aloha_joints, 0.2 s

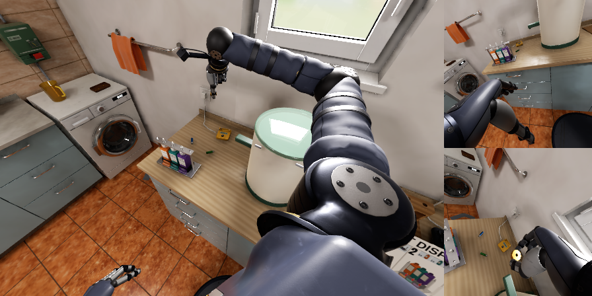R joints 90 71 -77 101 59 -86 63, 563 -447 444, 0 0 -100, 81 -59 0, 10, tips 15 30 124, 15 65 125, 7 45 63, -11 43 56, -22 42 51. L joints -21 14 -1 125 53 -79 -33, 304 121 146, -18 -29 -94, -66 74 -10, 96, tips 15 12 123, 21 -106 124, 4 -106 125, -13 -107 122, -28 -104 102. Torso joints 926. Base. Head -44 47. Camera 108 -55 777, 49 -47 -73, -69 -72 0
[-0.360, 0.252, -0.010, 2.188, 0.932, -1.380, -0.570, 1.00, 0.015, 0.012, 0.123, 0.021, -0.106, 0.124, 0.004, -0.106, 0.125, -0.013, -0.107, 0.122, -0.028, -0.104, 0.102, 1.563, 1.238, -1.339, 1.755, 1.024, -1.504, 1.102, 0.10, 0.015, 0.030, 0.124, 0.015, 0.065, 0.125, 0.007, 0.045, 0.063, -0.011, 0.043, 0.056, -0.022, 0.042, 0.051, 0.926, 0.000, 0.000, 0.000, -0.766, 0.821]

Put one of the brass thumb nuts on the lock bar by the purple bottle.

[-0.361, 0.252, -0.011, 2.190, 0.930, -1.380, -0.569, 1.00, 0.015, 0.012, 0.123, 0.021, -0.106, 0.124, 0.004, -0.106, 0.125, -0.013, -0.107, 0.122, -0.028, -0.104, 0.102, 1.563, 1.240, -1.338, 1.758, 1.024, -1.503, 1.102, 0.00, 0.016, 0.038, 0.122, 0.016, 0.057, 0.123, 0.007, 0.044, 0.062, -0.011, 0.044, 0.055, -0.021, 0.041, 0.051, 0.926, 0.000, 0.000, 0.090, -0.766, 0.821]
